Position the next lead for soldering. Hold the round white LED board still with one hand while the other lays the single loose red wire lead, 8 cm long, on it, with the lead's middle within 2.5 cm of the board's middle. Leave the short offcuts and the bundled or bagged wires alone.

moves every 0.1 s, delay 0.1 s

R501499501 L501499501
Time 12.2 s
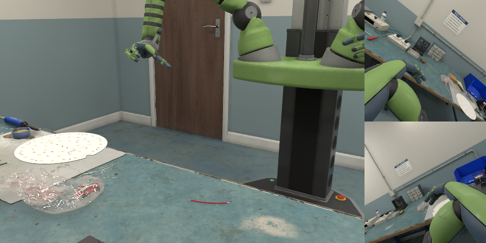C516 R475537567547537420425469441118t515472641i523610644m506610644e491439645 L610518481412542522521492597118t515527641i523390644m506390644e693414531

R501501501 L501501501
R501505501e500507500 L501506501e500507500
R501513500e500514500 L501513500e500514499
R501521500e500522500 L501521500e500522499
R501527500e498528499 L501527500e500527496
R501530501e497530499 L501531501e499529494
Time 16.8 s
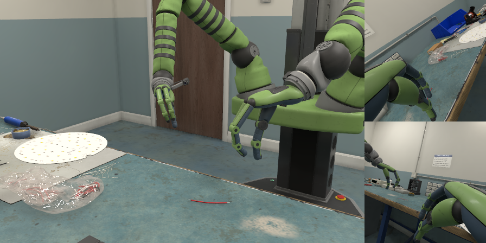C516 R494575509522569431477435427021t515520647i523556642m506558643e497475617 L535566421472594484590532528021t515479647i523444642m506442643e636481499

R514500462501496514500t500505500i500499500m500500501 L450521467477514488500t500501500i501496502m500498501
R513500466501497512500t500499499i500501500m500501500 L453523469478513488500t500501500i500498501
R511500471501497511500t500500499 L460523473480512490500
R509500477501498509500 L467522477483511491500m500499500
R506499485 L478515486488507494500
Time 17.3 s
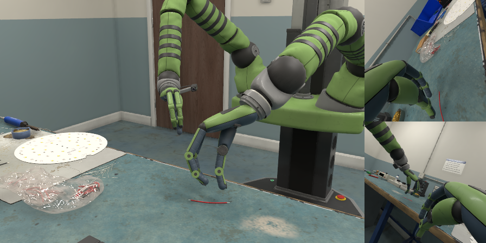C516 R499575494513573433493433426021t515523647i523559643m506559643e501476606 L516575406483590460598519501022t515478647i523441644m506441644e611506498

R504499493500499503500 L489508493
R502499498t499498500
hold
hold
Rt500499500
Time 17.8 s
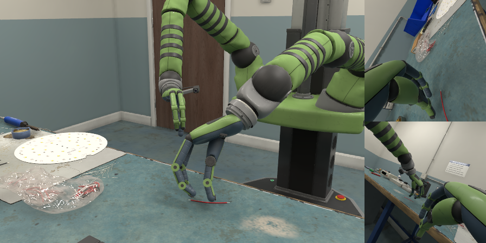C516 R500575491511574433497433426022t515523647i523559643m506559643e502476604 L511578403485587454599515495022t515478647i523441644m506440644e605521497

hold
hold
R501498501 L503498502
L503497502
hold
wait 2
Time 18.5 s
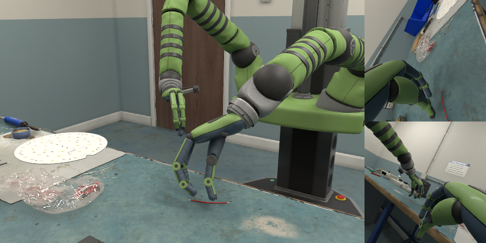C516 R500575492511574433497433426022t515522647i523559643m506559643e502476604 L512578403485587454599515495022t515478647i523441644m506440644e605519497

L502500501
L503501500
L504502498500499500500
L505502497500498500500
L505503497
L503503498
L502505499500499501500
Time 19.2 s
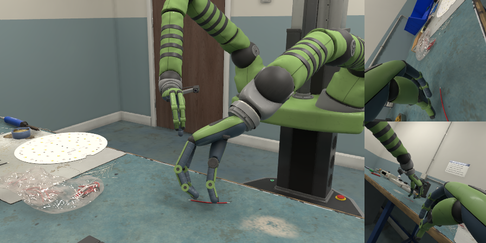C516 R500575492511574433497433426022t515522647i523559643m506559643e502476604 L513579402486587454599515497022t515478647i523441644m506440644e606520497

L501506501
L502506501
L501506501
L502507501
L501507501
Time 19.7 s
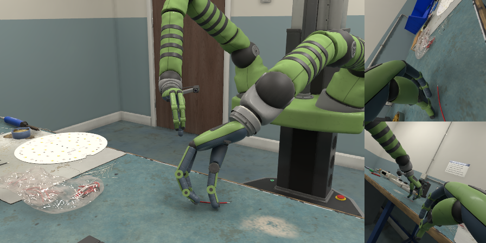C516 R500575492511574433497433426022t515522647i523559643m506559643e502476604 L513582401485587453599515498022t515478647i523441644m506440644e606521497

L501499501
Lt501500500
hold
hold
L502499501
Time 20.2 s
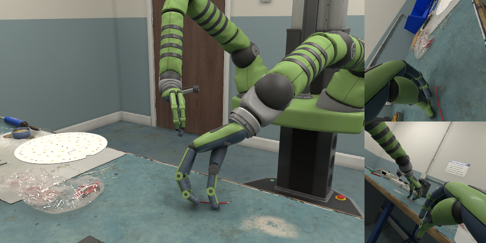C516 R500575492511574433497433426022t515522647i523559643m506559643e502476604 L513582401486587453599515498022t514478647i523441644m506440644e606521497

hold
L502499502t501499500
L502499506501500499500
L502500511502500499500
L502500516503499499500
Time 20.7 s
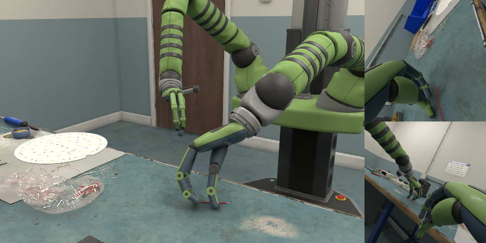C516 R500575492511574433497433426022t515522647i523559643m506559643e502476604 L513582402486588454599515498021t515477647i523441644m506440644e606520497

L503500518504497499500t501501500
L504499521505495499500
L504499524505493499500t502501500
L503499526506492499500
L503499527506491500500
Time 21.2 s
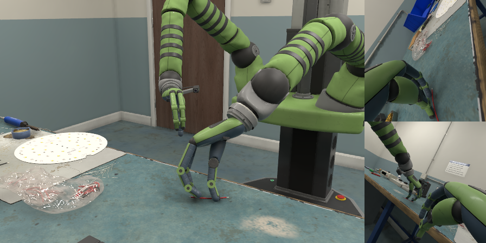C516 R500575492511574433497433426022t515522647i523559643m506559643e502476604 L514582410490590458599513504022t514477647i523441644m506440644e606510500

L502500525506491500500
L501500524505492500500
L500500520504494499500t502501500
L500500516504495499500
hold
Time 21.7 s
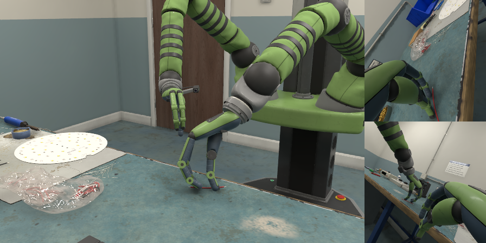C516 R500575492511574433497433426022t515522647i523559643m506559643e502476604 L514582420494593464598512516022t514477647i523441644m506440644e604500507

hold
L501500502t503501500
hold
hold
hold
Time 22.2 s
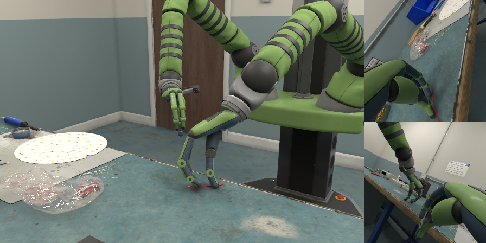C516 R500575492511574433497433426022t515522647i523559643m506559643e502476604 L514582422496594466598511518022t515477647i523441644m506440644e603499509

L501500505500499500500
L501500510500498500500
L501500515500497500500
L500500518500496501500t502502500
L499500519500495501500
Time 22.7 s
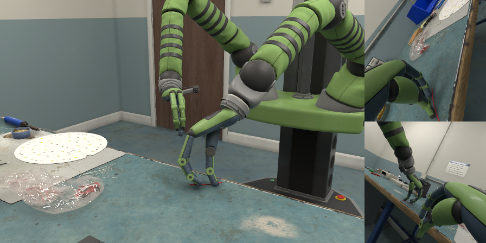C516 R500575492511574433497433426022t515522647i523559643m506559643e502476604 L515582425497594466597511521022t515477647i523441644m506440644e602496510

L499500519500495500500
L498500520500495500500
L498500519500496500500
L498500519
L498500518
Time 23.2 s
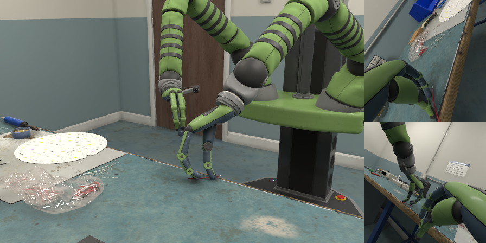C516 R500575492511574433497433426022t515522647i523559643m506559643e502476604 L514582433498594465596512527023t515478647i523441644m506440644e600491517

L499500515
L499500512
hold
Lt502500500
L500500501
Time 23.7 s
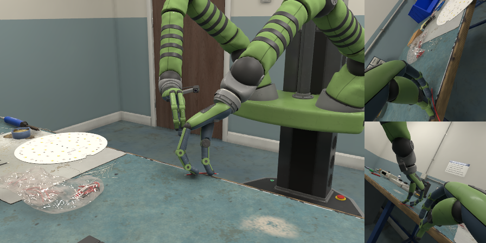C516 R500575492511574433497433426022t515522647i523559643m506559643e502476604 L513582438499594465595512528023t515478647i523441644m506440644e600488520

hold
Lt501500500
hold
hold
hold
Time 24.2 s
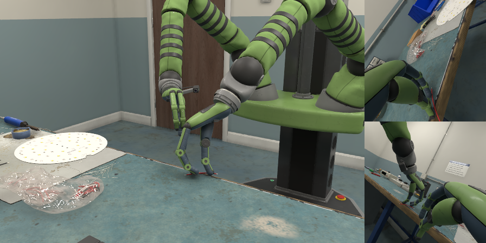C516 R500575492511574433497433426022t515522647i523559643m506559643e502476604 L513582438499594465595512528022t515478647i523441644m506440644e599488520

hold
L502496497
R502499499 L504491494t502500500
R505499492499499501500 L507485490502498502500
R509499482498498501500 L511480486504496503500
R514499469496496502500 L516477484508493505500t499500500
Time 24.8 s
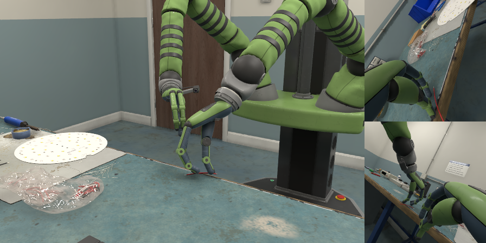C516 R500575491511574433497433426022t515522647i523559643m506559643e502477603 L514580436499594466595512528022t516478647i523441644m506440644e600488520

R517500459494495502500 L520476481510491506500
R521501449493493503500e508523458 L525474480512490508500e516492490
R523503442492493504500e511527453 L528475479512489509500t499500500
R525505439492492504500 L528477480512489509500
R524507439492493504500 L526480483511490508500
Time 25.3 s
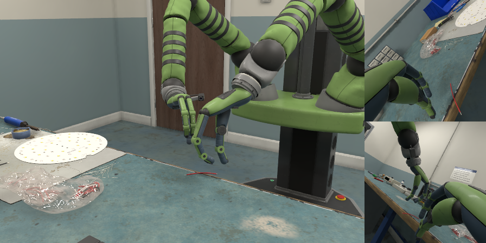C516 R507576474514569429505427431022t515522647i523559643m506559643e504484590 L522571429493597478590516541022t515478647i523441644m506440644e606484517

R521508445493494503500 L521484486509492506500
R518510453494495503500 L518487490507494504500
R513510464 L511492494505496503500
R509510474
R505506485 L502498500
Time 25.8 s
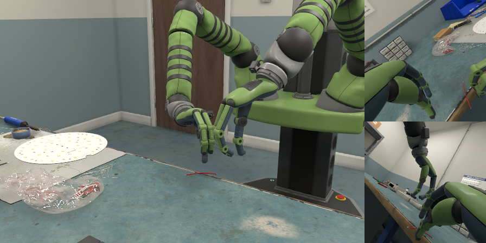C516 R516579451518563424514422439022t515522647i523559643m506559643e508498575 L530565424486598490583517553022t515478647i523441644m506440644e613481513

R503503493499500500500
hold
hold
hold
hold
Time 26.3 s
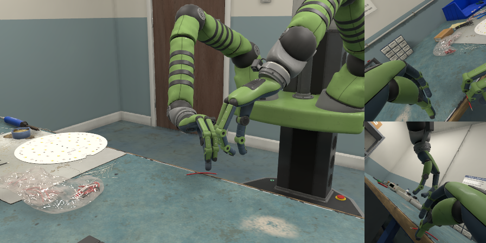C516 R517581447518562423514421440022t515522647i523559643m506559643e509501572 L530565424485598491582517554022t515478647i523441644m506440644e613481513

hold
hold
L500500500
hold
R500499501
L500499501
R500499501
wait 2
R501500499499500502500
R502502497499499504500
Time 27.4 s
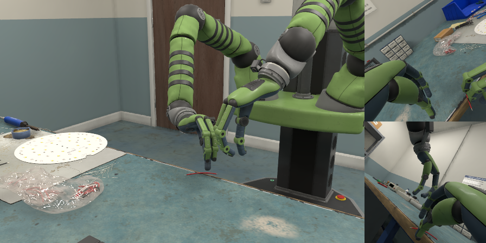C516 R517581447518562423514421440022t515522647i523559643m506559643e509501572 L530565424485598491582517554022t515478647i523441644m506440644e613481513

R504505494498499507500
R504506492498498508500
R505507491498499509500
R504507491498499508500
R504506492499499506500e508508489
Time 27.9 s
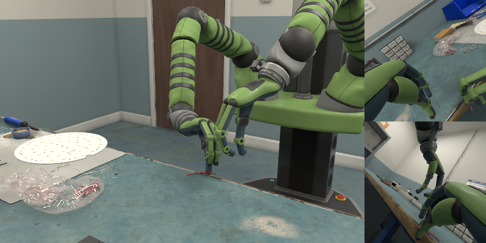C516 R518583444514561422522421442022t515522647i523559643m506559643e510504569 L530565424485598491582517554022t515478647i523441644m506440644e613481513

R502506492499499504500
R502504494
hold
hold
hold
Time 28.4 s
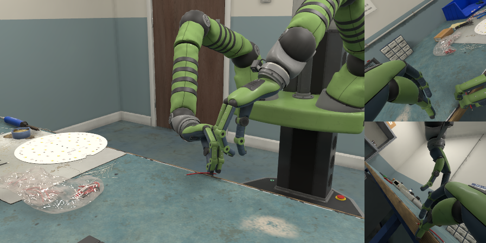C516 R519586441511561421527422443022t515522647i523559643m506559643e513506566 L530565424485598491582517554022t515478647i523441644m506440644e613481513

R500499501t500503500i500498500m500498500
Rt500505500i500496501m500495501
Rt500505500
Rt500505500i500496500m500495500
Rt500504500i500494500m500494500
Rt500504500i500494500m500494500
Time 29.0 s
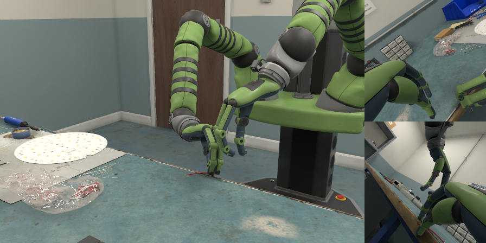C516 R519586441511561421527422444011t515528647i523555644m506554644e513506566 L530565424485598491582517554022t515478647i523441644m506440644e613481513

Rt500504500i500495500m500494500
Rt500504499i500494499m500499499
Ri500495500
Rt500504499
Rt500501500i499499499m500496499
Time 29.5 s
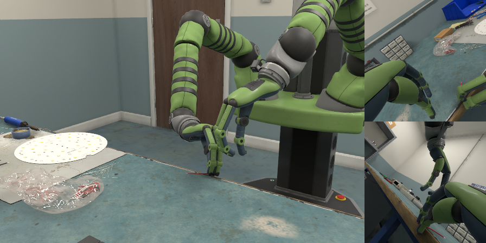C516 R519586441511561421527422444002t515532646i523547644m506551644e513506566 L530565424485598491582517554022t515478647i523441644m506440644e613481513

Rt500502500i499498498
hold
hold
Ri500499499
hold
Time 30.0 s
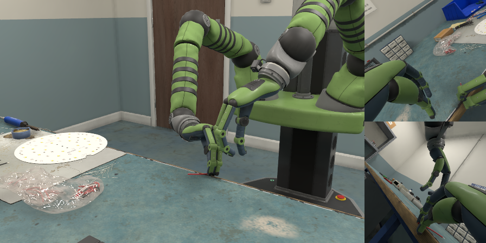C516 R519586441511561421527422444002t515532646i523547644m506550645e513506566 L530565424485598491582517554022t515478647i523441644m506440644e613481513

hold
R501499501
R501497502
R502496502
R502496502
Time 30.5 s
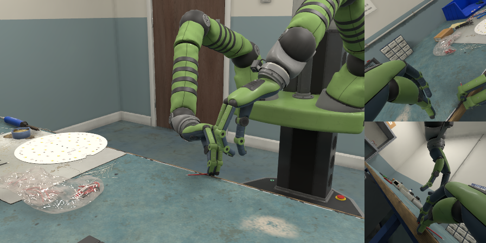C516 R519586441511561421527422444001t515532646i523547643m506549645e513506566 L530565424485598491582517554022t515478647i523441644m506440644e613481513

hold
R501497501
hold
hold
hold
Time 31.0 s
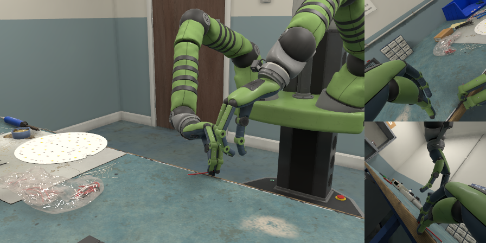C516 R519585442511561421527422444001t515532646i523547643m506548644e513505566 L530565424485598491582517554022t515478647i523441644m506440644e613481513

R500493501
R498487502 L500498501
R491480503501501499500 L496498504500499501500
R481477504503503498500 L490497508501498502500
R467477507505506497500 L482498513503497503500
R455479510508510496500 L475497517504496505500
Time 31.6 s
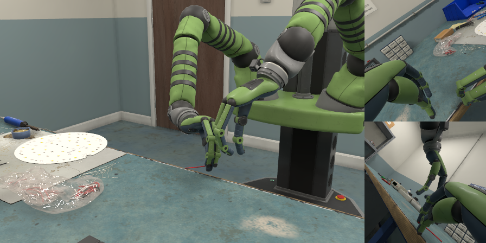C516 R516580442511562422526422442001t515532646i523547643m506548644e512501568 L529565425485598491582518555022t515478647i523441644m506440644e612481514

R444483515510512494500 L468497522505494507500
R438485519512514493500 L460497528506492508500
R434487523512515493500 L452498533507491510500
R433488525513516493500 L446499537508490511500
R433490527513516493500 L443499539509490512500e470515523
